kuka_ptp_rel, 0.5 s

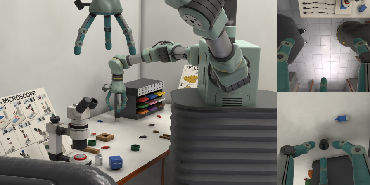R joints 86 68 -106 54 -104 86 -146, 453 -646 73, 0 0 -100, 26 -97 0, 48, tips 0 -32 146, 28 16 146, -28 16 146. L joints 151 50 -126 75 -119 149 -131, 426 419 506, -1 0 -100, 0 -100 0, 142, tips 0 82 147, 71 -41 147, -71 -41 147. Torso joints 334. Base. Camera 331 1601 638, 0 -98 -21, -100 -1 2

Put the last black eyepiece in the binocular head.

R: PTP_REL {A1 -3.71, A2 -1.05, A3 0.87, A4 -1.98, A5 2.30, A6 -3.21, A7 0.00}
R: GRIP(35.7)
R: SET_thumb({thumb_x 0.0, thumb_y 5.5, thumb_z -0.5})
R: SET_index({index_x -4.6, index_y -2.0, index_z 0.5})
R: SET_middle({middle_x 5.9, middle_y -2.6, middle_z 0.0})
L: PTP_REL {A1 0.05, A2 0.04, A3 -0.01, A4 0.06, A5 -0.01, A6 0.02, A7 0.01}
